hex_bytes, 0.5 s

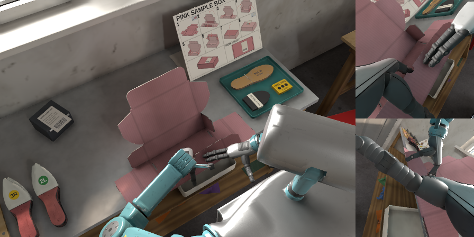R 200 1142 577, -16 99 1, -99 -16 3, 96, tips 122 1 31, 27 143 97, 7 152 103. L 49 1122 540, 19 97 -14, 14 -17 -98, 96, tips 15 12 123, 21 -105 125, 4 -114 124. Base. Camera 1931, 0 82 57, 100 0 0

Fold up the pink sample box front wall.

8314387D764480F7FA0008008008008008008008078078148008008008008008000128008008008008008007FB85C80A800800800
